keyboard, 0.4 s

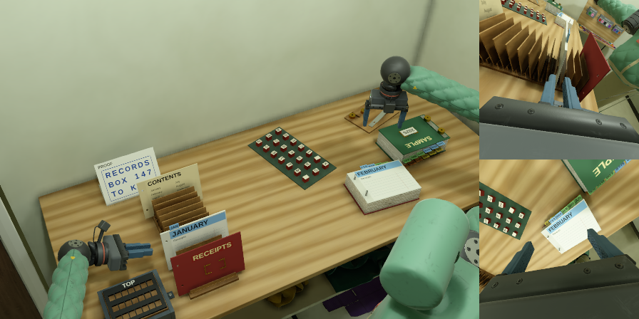R 468 1130 1330, 0 100 0, 100 0 -9, 102. L -278 1266 920, 88 33 34, 42 -21 -88, 15. Base. Camera 1388, 0 70 72, 100 1 0

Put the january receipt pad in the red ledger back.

L> d40 f15 w15
